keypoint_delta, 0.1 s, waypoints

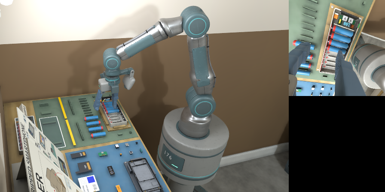R -36 897 1246, 9 100 4, 92 -10 38, 71. Base. Camera 958, 7 55 83, 99 -13 0

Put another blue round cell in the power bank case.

R464494480499500500499502500 B500500500
